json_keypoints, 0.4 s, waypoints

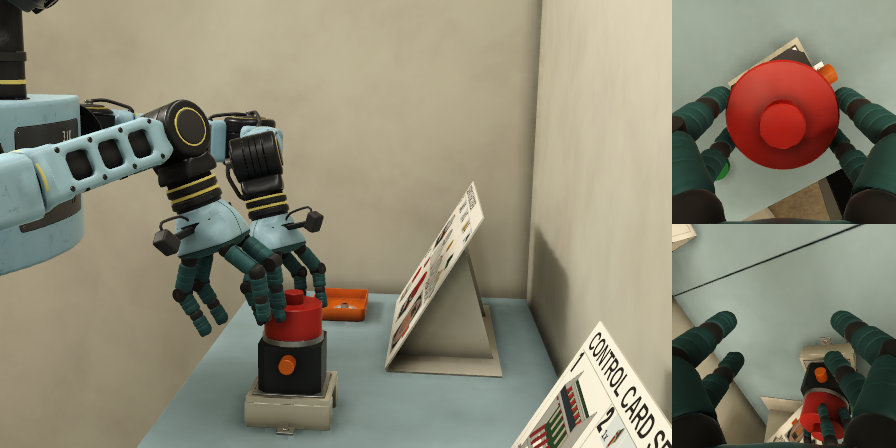R 450 -221 217, 35 0 -94, -89 30 -34, 69, tips 19 -43 131, 19 43 131, -19 42 131, -19 -43 131. L 467 6 158, 25 -14 -96, -50 -86 0, 75, tips 19 44 130, 19 -47 131, -19 -45 131, -19 43 131. Base. Camera 693 -1187 513, -13 97 -19, 99 14 1
{"right": {"points": [407.9, -221.1, 329.6, 490.3, -233.9, 232.5, 410.4, -207.4, 202.3], "thumb": [19.0, -42.9, 130.8], "index": [18.6, 42.8, 130.9], "middle": [-18.6, 42.4, 131.0], "ring": [-18.6, -42.5, 131.0]}, "left": {"points": [436.8, 23.4, 273.2, 443.6, -35.0, 158.3, 491.2, 47.2, 158.6], "thumb": [19.1, 44.4, 130.4], "index": [18.6, -46.8, 131.1], "middle": [-18.6, -45.1, 131.1], "ring": [-18.6, 42.7, 130.8]}, "base": [0.0, 0.0, 0.000]}

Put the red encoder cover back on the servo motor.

{"right": {"points": [407.7, -220.9, 329.6, 490.4, -233.8, 232.6, 410.0, -207.2, 202.3], "thumb": [19.0, -43.1, 130.8], "index": [18.6, 43.3, 130.7], "middle": [-18.6, 42.8, 131.0], "ring": [-18.6, -42.9, 131.0]}, "left": {"points": [435.8, 26.0, 311.9, 436.0, -44.5, 197.2, 497.2, 61.2, 197.3], "thumb": [18.6, 58.3, 131.6], "index": [18.6, -58.2, 131.5], "middle": [-18.6, -58.9, 131.3], "ring": [-18.6, 58.2, 131.2]}, "base": [-0.1, 0.2, 0.000]}
